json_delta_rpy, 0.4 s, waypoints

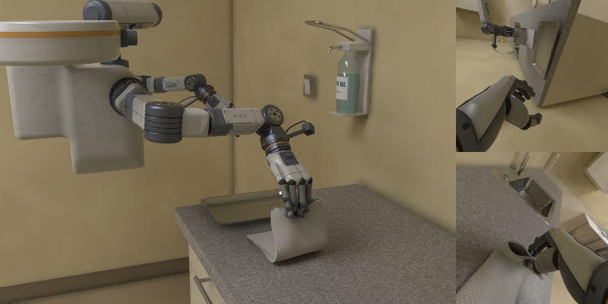R 364 -519 117, 0 -7 -100, 9 -99 7, 6, tips 18 33 126, 21 54 124, 4 54 125, -12 50 119, -28 88 110. L 437 99 170, 66 -10 -74, 14 99 0, 41, tips 15 -19 124, 21 -75 125, 4 -75 126, -12 -75 122, -27 -77 109. Camera -112 -1451 532, 31 92 -26, 95 -32 -1

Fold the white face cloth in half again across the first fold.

{"right": {"position": {"x": -1.2, "y": 54.3, "z": -13.8}, "rotation": {"roll": -5.3, "pitch": 0.0, "yaw": 0.0}, "grip": 0.00, "thumb": {"thumb_x": 0.9, "thumb_y": 9.0, "thumb_z": -2.3}, "index": {"index_x": -0.4, "index_y": -4.0, "index_z": -0.9}, "middle": {"middle_x": -0.6, "middle_y": -0.4, "middle_z": -0.5}, "ring": {"ring_x": 0.0, "ring_y": -0.5, "ring_z": -0.2}, "little": {"little_x": 0.4, "little_y": 1.3, "little_z": -0.1}}, "left": {"position": {"x": 0.1, "y": 0.0, "z": -0.1}, "thumb": {"thumb_x": -0.4, "thumb_y": 0.8, "thumb_z": 0.1}, "index": {"index_x": 0.1, "index_y": -0.7, "index_z": 0.0}, "little": {"little_x": 0.1, "little_y": -0.1, "little_z": 0.0}}}
